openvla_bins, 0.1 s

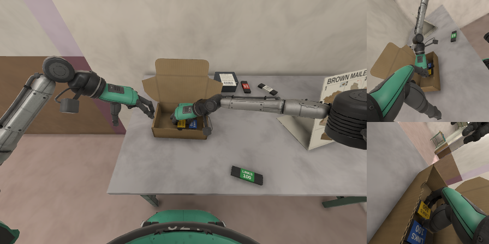R -9 2 657, -8 35 93, -99 -11 -4, 33, tips 14 21 124, 24 71 126, 7 68 125, -10 43 56, -22 42 50. L -166 -11 462, 0 62 78, -94 27 -21, 96, tips 15 12 123, 24 -106 124, 6 -107 125, -10 -40 66, -22 -39 60. Base. Head 0 46. Camera 1318, 0 -62 -78

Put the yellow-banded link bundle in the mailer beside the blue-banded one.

128 123 122 128 128 128 103 128 126 127 128 130 127 128 130 127 128 128 128 128 128 128 128 128 128 128 128 128 255 128 128 128 128 128 128 128 128 128 128 128 128 128 128 128 128 128 128 128 128
